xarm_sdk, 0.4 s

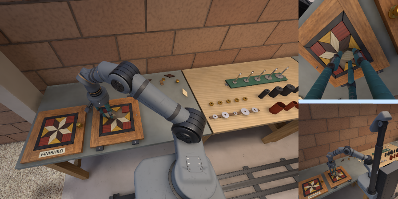R 492 329 58, -4 -8 -100, -15 99 -7, 41. Base. Head -10 52. Camera 14 156 767, 61 -11 -79, -17 -99 0
arm.set_servo_cartesian([492.2, 328.6, 57.5, -175.8, -3.0, -171.7])
arm.set_gripper_position(273)
base.move(0.0, 0.0, 0.0)
head.move(-9.9, 52.0)

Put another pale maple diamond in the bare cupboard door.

arm.set_servo_cartesian([490.4, 331.9, 52.5, -175.8, -2.9, -172.2])
arm.set_gripper_position(236)
base.move(0.0, -0.1, 0.0)
head.move(-10.0, 51.9)
